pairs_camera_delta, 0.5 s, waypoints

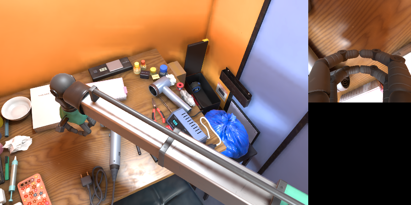R -267 98 973, -1 60 80, -94 -27 19, 0, tips 18 -8 131, 18 8 131, -18 6 130, -18 -6 130. Camera 1236, 1 -60 -80

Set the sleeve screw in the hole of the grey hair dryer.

position x=+0 y=-17 z=-22 rotation rx=+0.0 ry=-0.4 rz=-0.4 grip=-1 thumb thumb_x=+0 thumb_y=+2 thumb_z=-2 index index_x=+0 index_y=-4 index_z=-2 middle middle_x=+0 middle_y=-3 middle_z=-2 ring ring_x=+0 ring_y=+3 ring_z=-2
